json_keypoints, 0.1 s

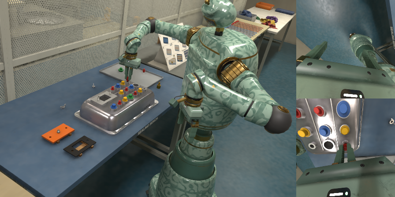R 411 -239 128, 0 0 -100, 83 -56 0, 10. L 294 382 211, 0 0 -100, 0 -100 0, 110. Base. Camera 729 1237 839, -26 -84 -48, -97 21 15
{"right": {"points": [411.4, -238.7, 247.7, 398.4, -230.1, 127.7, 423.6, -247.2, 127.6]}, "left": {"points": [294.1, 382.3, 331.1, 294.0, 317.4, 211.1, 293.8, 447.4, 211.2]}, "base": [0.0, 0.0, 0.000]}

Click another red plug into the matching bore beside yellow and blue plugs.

{"right": {"points": [411.3, -238.5, 242.0, 402.4, -232.8, 122.0, 419.3, -244.3, 122.0]}, "left": {"points": [294.0, 382.5, 331.1, 293.8, 317.6, 211.0, 293.7, 447.6, 211.2]}, "base": [0.1, 0.0, 0.000]}
